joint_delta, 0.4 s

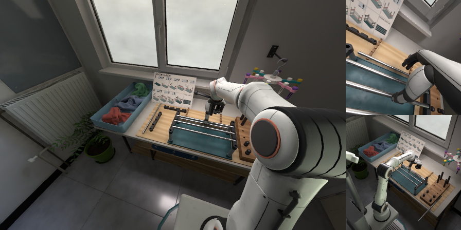R joints -12 14 100 -28 49 18, 650 116 172, -17 2 -98, 97 -16 -18, 110, tips 21 1 177, 33 134 178, 9 131 178, -14 57 94, -31 56 85. Torso joints 458. Base. Camera 21 181 731, 70 21 -68, 29 -96 0

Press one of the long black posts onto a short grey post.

R510487511412505676463t500518500i500478500m500480500l500500500 B500500500
